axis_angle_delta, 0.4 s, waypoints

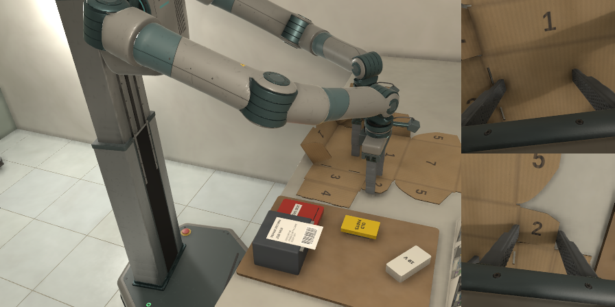R 698 -91 23, 1 6 -100, -22 -97 -6, 71. L 653 120 15, 0 0 -100, -21 -98 0, 127. Base. Camera 678 -1174 843, -29 78 -55, 96 28 -10

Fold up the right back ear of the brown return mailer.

right position: 0.5 2.0 4.5; rotation: 0.97 -0.21 0.07 3.9; gripper: 7.0
left position: -0.1 -0.1 -1.1; rotation: 0.33 -0.89 -0.32 0.2; gripper: 12.8
base: 0.0 0.0 0.0
